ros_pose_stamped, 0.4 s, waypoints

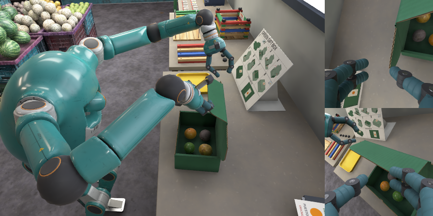R 568 -78 322, 36 70 -61, 58 -68 -44, 34, tips 0 -26 145, 12 25 146, -12 25 147. L 663 206 258, 39 -37 -84, -92 -19 -34, 33, tips 0 26 145, 12 -24 146, -12 -24 146. Base. Camera 535 -711 790, -12 77 -63, 99 12 -4
right_pose: {position: {x: 0.5681, y: -0.0778, z: 0.3215}, orientation: {x: -0.870, y: -0.224, z: -0.291, w: 0.329}}
right_gripper: {position: 0.0337}
right_thumb: {thumb_x: 0.0000, thumb_y: -0.0262, thumb_z: 0.1453}
right_index: {index_x: 0.0115, index_y: 0.0247, index_z: 0.1464}
right_middle: {middle_x: -0.0115, middle_y: 0.0247, middle_z: 0.1469}
left_pose: {position: {x: 0.6632, y: 0.2064, z: 0.2577}, orientation: {x: 0.720, y: -0.636, z: 0.279, w: 0.008}}
left_gripper: {position: 0.0328}
left_thumb: {thumb_x: 0.0000, thumb_y: 0.0257, thumb_z: 0.1453}
left_index: {index_x: 0.0115, index_y: -0.0243, index_z: 0.1464}
left_middle: {middle_x: -0.0115, middle_y: -0.0242, middle_z: 0.1464}
base: {forward: 0.0000, left: 0.0000, turn_left: 0.000}

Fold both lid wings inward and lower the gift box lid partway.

right_pose: {position: {x: 0.5913, y: -0.1391, z: 0.3097}, orientation: {x: -0.837, y: -0.410, z: -0.299, w: 0.204}}
right_gripper: {position: 0.0335}
right_thumb: {thumb_x: 0.0000, thumb_y: -0.0263, thumb_z: 0.1450}
right_index: {index_x: 0.0115, index_y: 0.0243, index_z: 0.1463}
right_middle: {middle_x: -0.0115, middle_y: 0.0246, middle_z: 0.1471}
left_pose: {position: {x: 0.6632, y: 0.2064, z: 0.2576}, orientation: {x: 0.720, y: -0.636, z: 0.278, w: 0.008}}
left_gripper: {position: 0.0329}
left_thumb: {thumb_x: 0.0000, thumb_y: 0.0259, thumb_z: 0.1453}
left_index: {index_x: 0.0115, index_y: -0.0242, index_z: 0.1464}
left_middle: {middle_x: -0.0115, middle_y: -0.0240, middle_z: 0.1464}
base: {forward: 0.0000, left: -0.0001, turn_left: 0.000}
